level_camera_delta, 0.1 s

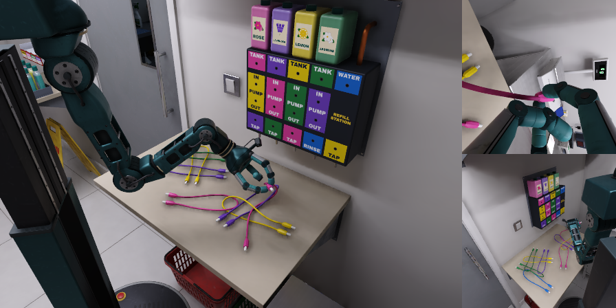R 93 610 732, 70 37 -61, -26 -67 -70, 23, tips 0 29 106, 13 7 150, -13 7 150. Base. Camera 1713, -1 56 83, 100 2 0

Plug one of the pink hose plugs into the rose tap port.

R461442500475489486485t500500499i479487485m521487485 B500500500
